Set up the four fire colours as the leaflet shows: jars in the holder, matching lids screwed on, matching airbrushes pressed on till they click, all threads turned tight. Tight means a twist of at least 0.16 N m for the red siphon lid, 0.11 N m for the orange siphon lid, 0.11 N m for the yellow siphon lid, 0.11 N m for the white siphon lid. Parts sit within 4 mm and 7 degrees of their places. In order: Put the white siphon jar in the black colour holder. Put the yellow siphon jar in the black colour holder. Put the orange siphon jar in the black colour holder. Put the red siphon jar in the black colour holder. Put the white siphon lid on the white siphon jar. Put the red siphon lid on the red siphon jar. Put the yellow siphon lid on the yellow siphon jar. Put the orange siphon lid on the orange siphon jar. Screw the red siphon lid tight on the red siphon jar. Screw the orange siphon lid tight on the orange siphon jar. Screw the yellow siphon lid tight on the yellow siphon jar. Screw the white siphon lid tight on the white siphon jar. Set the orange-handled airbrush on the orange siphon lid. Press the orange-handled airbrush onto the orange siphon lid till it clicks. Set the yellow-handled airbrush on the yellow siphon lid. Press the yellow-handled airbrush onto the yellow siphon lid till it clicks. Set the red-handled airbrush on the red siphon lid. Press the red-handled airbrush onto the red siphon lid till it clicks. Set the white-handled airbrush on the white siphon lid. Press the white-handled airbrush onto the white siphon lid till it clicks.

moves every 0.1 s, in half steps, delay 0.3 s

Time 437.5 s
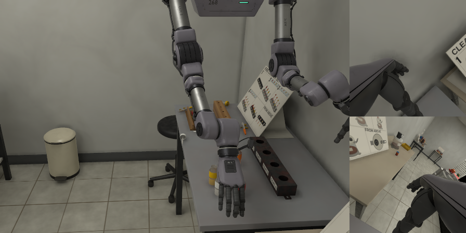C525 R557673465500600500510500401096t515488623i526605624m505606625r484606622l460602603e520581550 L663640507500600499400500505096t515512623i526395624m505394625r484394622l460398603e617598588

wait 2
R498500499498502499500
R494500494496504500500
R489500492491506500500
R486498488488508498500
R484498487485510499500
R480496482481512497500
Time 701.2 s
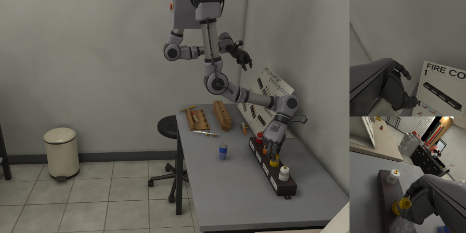C525 R614686557501600499425501434023t514526624i522565625m505563625r488543555l472540551e555618590 L612645741539588474444500417028t515483625i523424626m505457574r489460566l473462559e501616712

R508500493502512501500t502523492i499489497m500487494
R507500492t501507499i500497500m500496499
Rt500499500i500501500m500501500
hold
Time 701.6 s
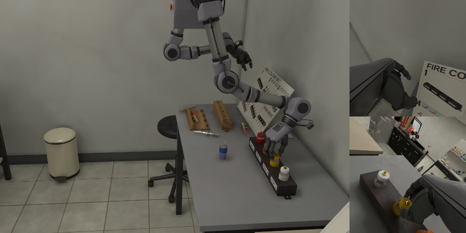C525 R615686557500600500410500456023t514526624i522565625m505563625r488543555l472540551e562616587 L612645741539588474444500417028t515483625i523424626m505457574r489460566l473462559e501616712

Ri500501500
Rt500500499i500501500m500501500
Rt500497500i500503500m500503500
Rt501494500i501508500m500509500r500499503l500499503
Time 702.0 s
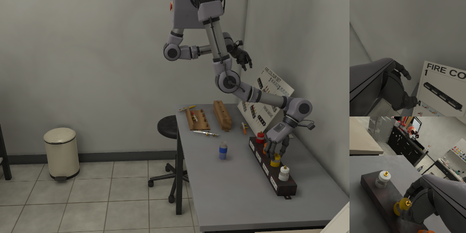C525 R615686557500600500410500456027t514524624i522567625m505565626r488543555l472540551e562615587 L612645741539588474444500417028t515483625i523424626m505457574r489460566l473462559e501616712

Rt501492500i501510500m500512499r500498506l500499504
Rt501495500i501507500m500508499r500498508l500499505
Rt500498500i500502500m500503500r500498506l500499505
Ri500499500r500499504l500499504
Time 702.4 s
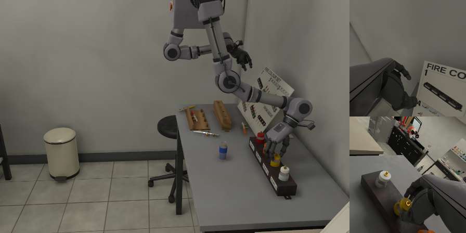C525 R615686556500600500410500456040t515519624i523575625m505573625r488541558l473539553e562615587 L612645741539588474444500417028t515483625i523424626m505457574r489460566l473462559e501616712

R500500500500496500500r500500503l500499503
R500500500500476500500
R500500500500450500500l500500501
R499502502500428500500
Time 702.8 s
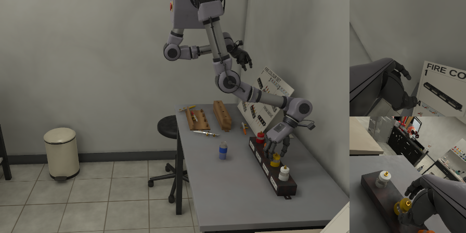C525 R615686556500600500411500455045t515517624i523576625m505577625r489540565l473538558e562615587 L612645741539588474444500417028t515483625i523424626m505457574r489460566l473462559e501616712

R499500502500412500500
R499500502498402499500
R499500502498400499500
R499502502500396500500
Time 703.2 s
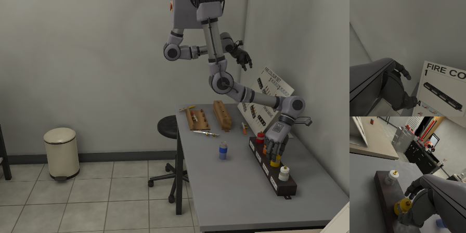C525 R615686556500600501441500419045t515517624i523576625m505576625r489540566l473538559e552618590 L612645741539588474444500417028t515483625i523424626m505457574r489460566l473462559e501616712

R500500500501396498500
R500500500499396497500
R498500499499394497500
R500500500501394498500
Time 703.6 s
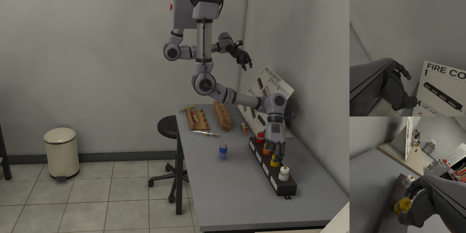C525 R615686557499600500511501401045t515517624i523576625m505576625r489540566l473538559e533619589 L612645741539588473444500417028t515483625i523424626m505457574r489460566l473462559e501616712

R500498500501398498500
R500498500501396498500
R498498499503396499500
R498498499503400499500
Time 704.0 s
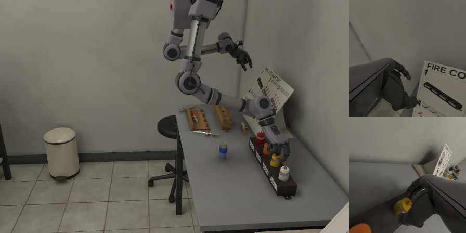C525 R615686557499600499576500435045t515517624i523576625m505576625r489540566l473538559e519614578 L612645741539588473443500418028t515483625i523424626m505457574r489460566l473462559e501616712

R501498498503404499500
R500500500503406499500
R503498499503410499500
R501498498503408499500
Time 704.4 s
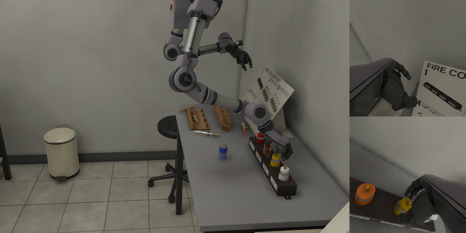C525 R615686557499600499600501502045t515517624i523576625m505576625r489540566l473538559e516606561 L612645741539588473443500417028t515483625i523424626m505457574r489460566l473462559e501616712

R501498498502406501500
R502496501504402502500
R503496504504400502500
R502496501504396502500
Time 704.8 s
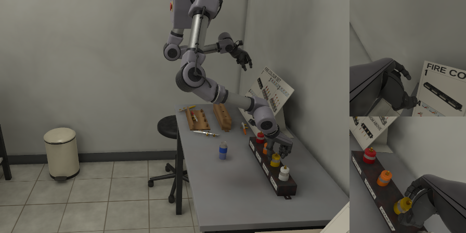C525 R615686556500600498578501563045t515517624i523576625m505576625r489540566l473538559e526600547 L612645741539588473444500417028t515483625i523424626m505457574r489460566l473462559e501616712

R500498500504396502500
R502498501504394502500
R502498501501394503500
R501498503499400502500
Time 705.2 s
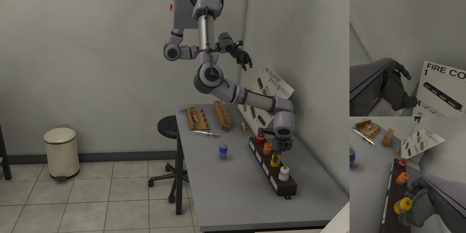C525 R615686556501600499515501599045t515517624i523576625m505576625r489540566l473538559e544602549 L612645741539588474444500417028t515483625i523424626m505457574r489460566l473462559e501616712

R501498503498404504500
R502498501500410504500
R502498501500426504500
R500498500499448502500
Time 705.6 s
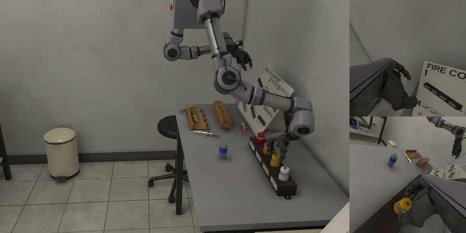C525 R615686556502600500445501584045t515517624i523576625m505576625r489540566l473538559e561607562 L612645741539588474444500417028t515483625i523424626m505457574r489460566l473462559e501616712

hold
R499500502499492502500
hold
R502500501t500503500i500497500m500497500
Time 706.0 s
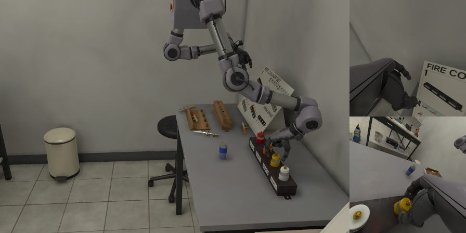C525 R615686557501600501417500556045t515517624i523576625m505576625r489540566l473538559e568608570 L612645741539588474444500417028t515483625i523424626m505457574r489460566l473462559e501616712

Rt500505500i500496500m500495500
Ri500496500m500495500
Rt500504500i500496500m500495500
Rt500504500i500496500m500495500
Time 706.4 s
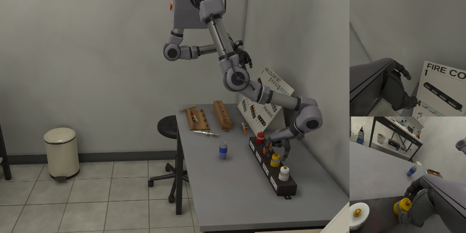C525 R615686557500600500417500556040t515519624i523574625m505574625r489540566l473538559e568608570 L612645741539588474444500417028t515483625i523424626m505457574r489460566l473462559e501616712

Rt500504500i500496500m500495500
Rt500504500i500496500m500495500
Rt500504500i500496500m500495500
Rt500499500i500496500m500499500
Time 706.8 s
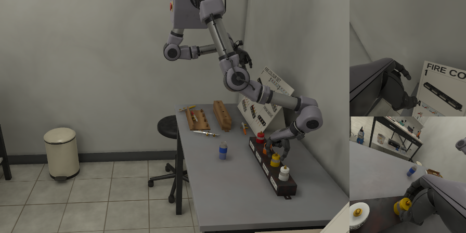C525 R615686557500600500417500556030t515524624i522569625m505568625r489540566l473538559e568608570 L612645741539588474444500417028t515483625i523424626m505457574r489460566l473462559e501616712

Rt501511498i500496499m500495498r500500499l500500499
R500500500t502524493i499490497m500489495r500500497l500500498
Rt504535487i499485495m500484493l500500497
Rt503532487m500484493r500500497
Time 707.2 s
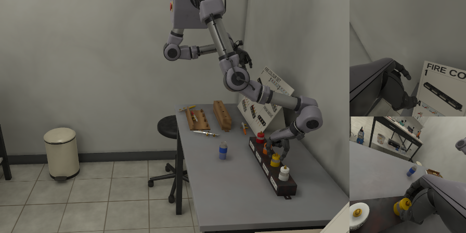C525 R615686557500600500417500556027t515524625i522567625m505566626r489540566l473538559e568608570 L612645741539588474444500417028t515483625i523424626m505457574r489460566l473462559e501616712

Rt503532487i499483494m500482492r500500497l500500498
Rl500500498
Rr500500497l500500498
hold
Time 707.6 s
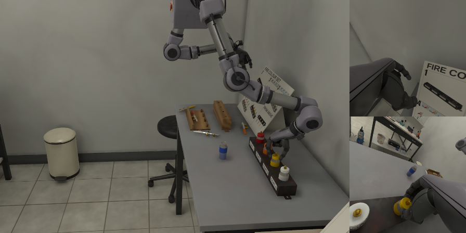C525 R615686557500600500417500556023t515528624i522567625m505565625r489540562l473538556e568608570 L612645741539588474444500417028t515483625i523424626m505457574r489460566l473462559e501616712

Rr500501497l500501498
R504502497
R511504492
R511504492498514499500r500501498l500501498
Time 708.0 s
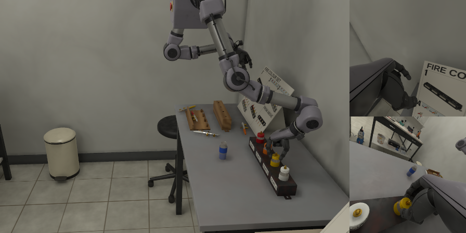C525 R615686557500600500417500556023t515528624i522566625m505565625r489540559l473538554e568608570 L612645741539588474444500417028t515483625i523424626m505457574r489460566l473462559e501616712

R509504491498536499500
R507504492498562499500
R505504491498584499500t503529489i498480494m500480492r500501499l500501499
R502502492497598496500
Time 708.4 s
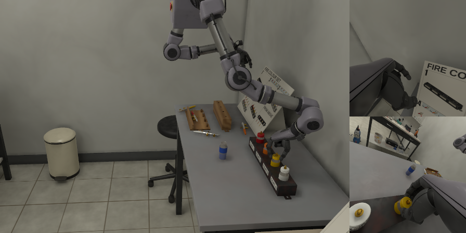C525 R616686556499600501424499565023t515529623i522568625m505567625r488542556l472539552e570607569 L612645741539588474444500417028t515483625i523424626m505457574r489460566l473462559e501616712

R500502491497606496500
R500504491499610497500
R500502491499612497500
R499502490499610497500
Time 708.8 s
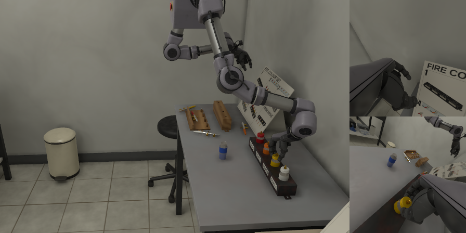C525 R615686556499600500480500598023t516529624i522568625m505566625r488543555l472540551e556605556 L612645741539588473443500418028t515483625i523424626m505457574r489460566l473462559e501616712

R498504492499610497500
R496504491498606499500
R493504492498600499500
R495504493498596499500
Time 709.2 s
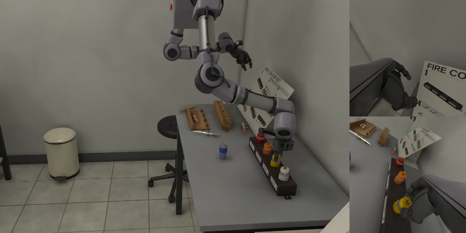C525 R615686556499600500555500583023t516529624i522568625m505565625r488543555l472540551e535599546 L612645741539588473443500418028t515483625i523424626m505457574r489460566l473462559e501616712

R494504494498590499500
R494504494496590498500t500530488m500482492
R494502494496592498500
R493502496496594498500
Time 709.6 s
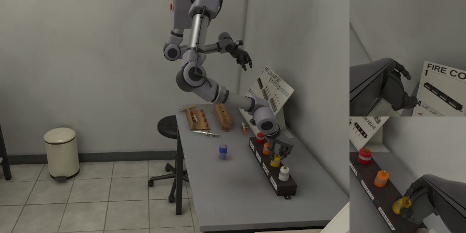C525 R615686555499600501596501529023t517528624i522568625m505565625r488543555l472540551e520602552 L612645741539588474444500417028t515483625i523424626m505457574r489460566l473462559e501616712

R495504497497598501500
R497504496497602501500
R495502497497606501500
R495502497497606501500
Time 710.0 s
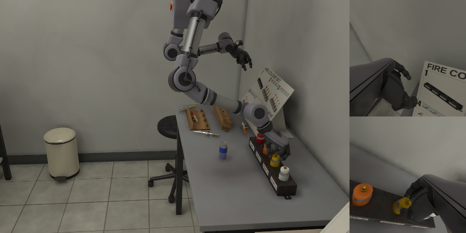C525 R614686556500600501593501463023t516528624i522567625m505565625r488543555l472540551e515610568 L612645741539588474444500417028t515483625i523424626m505457574r489460566l473462559e501616712

R495502497497598501500t502532487i499483494
R495502497497580501500
R494502499497564501500
R490504501499550497500t507533488i499485495m500484493
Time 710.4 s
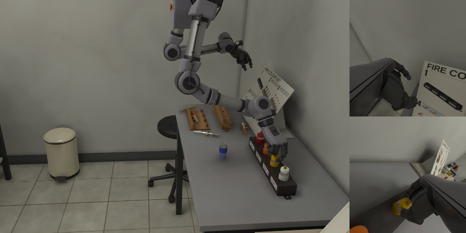C525 R614686556501600501544501410023t513527624i522565625m505565625r488543555l472540551e523617583 L612645741539588474444500417028t515483625i523424626m505457574r489460566l473462559e501616712

R487506502501540494500
R485506506500538491500t509532488i499484495
R485506508499536493500
R488506509497536496500
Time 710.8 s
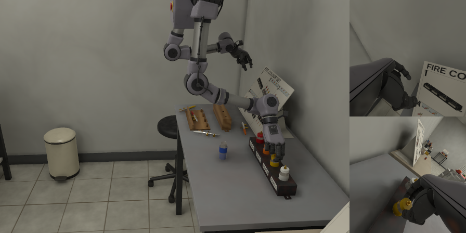C525 R614686556505600501507500400023t511527624i522565625m505564625r488543555l472540551e530618588 L613645741539588474444500417028t515483625i523424626m505457574r489460566l473462559e501616712

R493506512497536501500
R495506513498538504500
R496506512498538504500
R498506508498536504500
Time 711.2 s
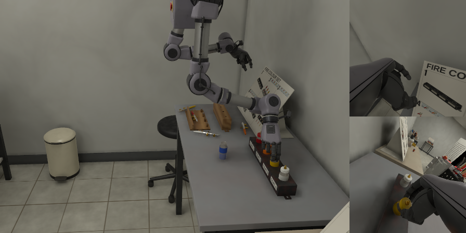C525 R613686557509600497482499402023t513527624i522566625m505564625r488543555l472540551e534619592 L613645741539588474444500417028t515483625i523424626m505457574r489460566l473462559e501616712

R497506510501538503500
R497506510504538502500t507532487
R500506509502536501500
R500506509502536501500
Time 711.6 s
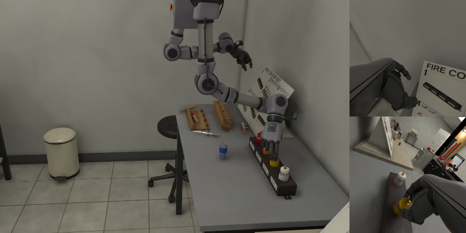C525 R614686558506600493456496410023t513528624i522566625m505564625r488543555l472540551e543620594 L613645740539588473444500417028t515483625i523424626m505457574r489460566l473462559e501616712

R502506508502538501500
R502506508503536499500t505531488i498481494
R502504508503536499500
R502504508503538499500
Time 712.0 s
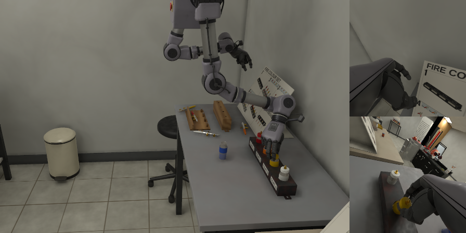C525 R614686558504600492435496424023t514528624i522567625m505564625r488543555l472540551e551619594 L612645740539588473444500417028t515483625i523424626m505457574r489460566l473462559e501616712

R504506509502538501500
R504506509502536501500
R503504506504530500500
R504502500509518500500
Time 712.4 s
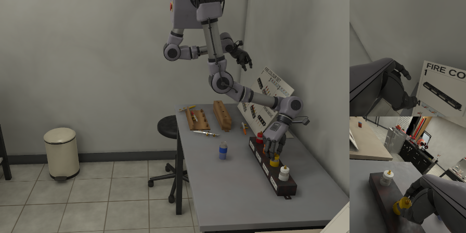C525 R614686558502600491417496444023t515528624i522567626m505564625r488543555l472540551e558617593 L612645740539588473444500417028t515483625i523424626m505457574r489460566l473462559e501616712

R504502493512506499500
R504500488513502500500
R502498488512500499500t502520494i499488496m500490496
R502498492t500504499i500498499m500498499
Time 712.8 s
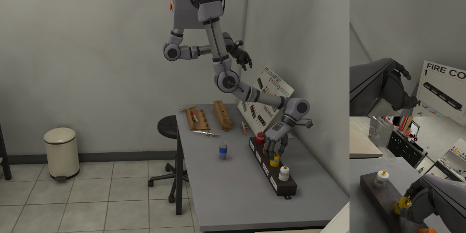C525 R615686558500600495410498456023t516528624i522567626m505564625r488543555l472540551e562616590 L612645741539588473444500417028t515483625i523424626m505457574r489460566l473462559e501616712

Rt499500500i500501500m500501500
Rt500500499
Ri500501501m500501500
Rt500500499i500501500
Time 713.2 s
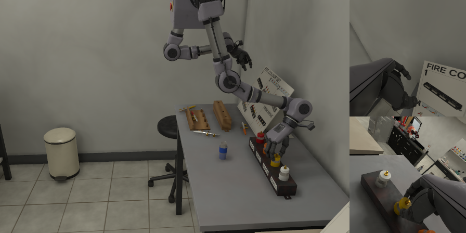C525 R615686557500600500410500456026t515526624i522568625m505565625r488543555l472540551e563615587 L612645741539588474444500417028t515483625i523424626m505457574r489460566l473462559e501616712

Rt500497500i500504500m500504500
Rt500493500i501506499m500509499r500498504l500498503
Rt500491501i501508500m500511500r500497506l501497505
Rt500494501i500504500m500507500r500497507l501498506
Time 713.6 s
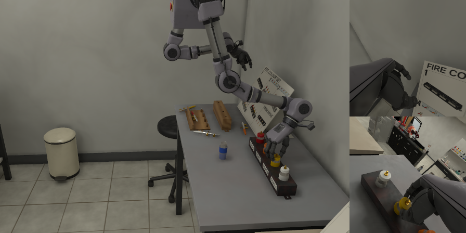C525 R615686557500600500410500456029t515524624i523570626m505567626r488543555l472540551e562615587 L612645741539588474444500417028t515483625i523424626m505457574r489460566l473462559e501616712

Rt500498500m500502500r500499506l500499505
Rr500500505l500500504
R500500500500494500500t500501500
R500500500500476500500
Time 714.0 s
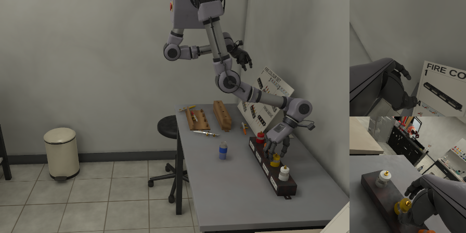C525 R615686557500600500410500456045t515517624i523577626m505577625r489539563l473537557e562615587 L612645741539588474444500417028t515483625i523424626m505457574r489460566l473462559e501616712

R500502500500456500500
R499502502500436500500
R499500502500424500500
R499500502498420499500
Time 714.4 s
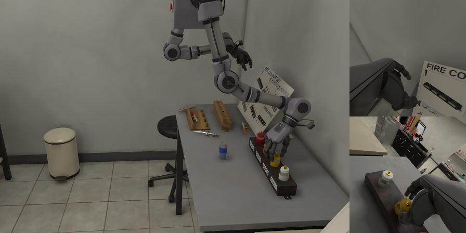C525 R615686556500600500418500442044t515517624i523576626m505576625r489540566l473538559e559616588 L612645741539588474444500417028t515483625i523424626m505457574r489460566l473462559e501616712

R500502500498418499500
R500502500500420500500
R500500500500424500500
R499500502499438497500
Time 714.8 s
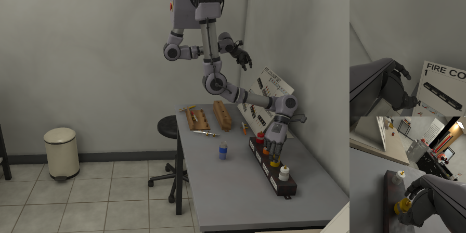C525 R615686557500600500462500407044t515517624i523576626m505576625r489540566l473538559e546619591 L612645741539588474444500417028t515483625i523424626m505457574r489460566l473462559e501616712

R499500502499454497500
R500500500501476498500
hold
hold
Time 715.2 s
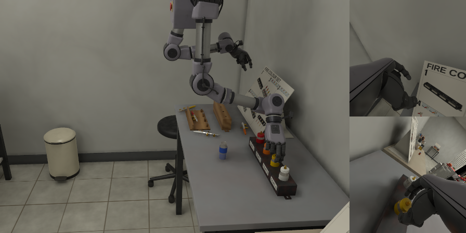C525 R615686557500600500507500400044t515517624i523576626m505576625r489540566l473538559e534619590 L612645741539588473444500417028t515483625i523424626m505457574r489460566l473462559e501616712

Rt500503500i500496500m500498500
Rt500505500i499494500m500495500
Ri499494500
Rt500504500i499494500m500495500
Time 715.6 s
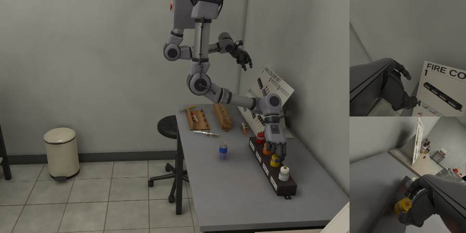C525 R615686557500600500511500401043t515518624i523576626m505576625r489540566l473538559e533619589 L612645741539588474444500417028t515483625i523424626m505457574r489460566l473462559e501616712

Rt500504500i499494500m500495500
Rt500504500i499494500m500495500
Rt500504500i499493500m500495500
Rt500499500i500499499m500495500
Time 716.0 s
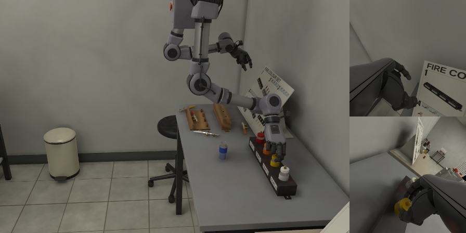C525 R615686557500600500511500401030t515523625i522568626m505570625r489540566l473538559e533619589 L612645741539588474444500417028t515483625i523424626m505457574r489460566l473462559e501616712

Rm500495500
Rt501512498i499492498m500497499r500500499
Rt502526493i499485497m500492497r500500497l500500498
Rt502528491i499485496m500491495
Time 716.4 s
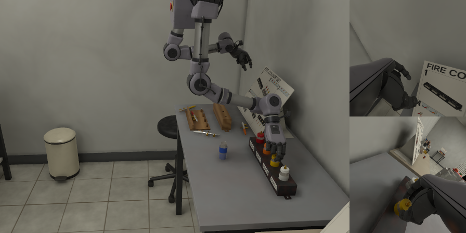C525 R615686557500600500510500401028t515522625i522566625m505565626r489540566l473538559e533619589 L612645741539588473444500417028t515483625i523424626m505457574r489460566l473462559e501616712

Ri499484495m500489495r500500497l500500497
Rr500500497
Rt504525492l500500498
Rr500500497l500500498
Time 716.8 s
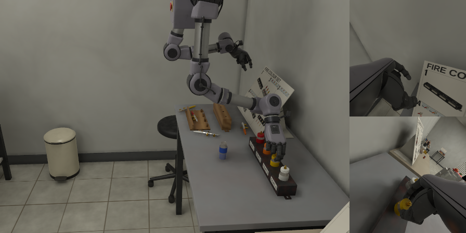C525 R615686557500600500510500401024t514526624i522564626m505565625r489540563l473538557e533619589 L612645741539588473444500417028t515483625i523424626m505457574r489460566l473462559e501616712

hold
Ri499484495r500501497l500501498
R492502502498500495500
R479504505496500486500r500501498l500501498
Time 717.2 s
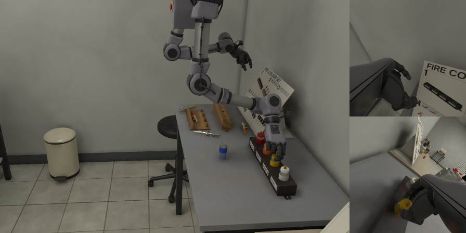C525 R615686557500600500510500401024t514526624i522564626m505565625r489540559l473538555e533619589 L612645741539588474444500417028t515483625i523424626m505457574r489460566l473462559e501616712

R476506507497510485500
R483506507498524492500t504527491i499482494r500501499l500501498
R489508508500536500500t503529490i498480493m500487495
R491508509501540503500t504533488i498478492m500486494r500501499l500501499
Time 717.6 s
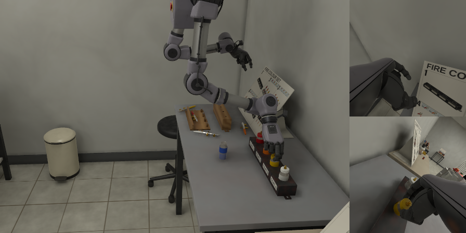C525 R614686557508600498508497400024t515526624i522565626m505565625r488541557l473539552e528619590 L612645741539588473444500417028t515483625i523424626m505457574r489460566l473462559e501616712

R491506509501542503500t504534487m500485494r500501499
R493506510501542503500t506534487
R493508510503542504500i498477491m500484493
R494508511504542502500
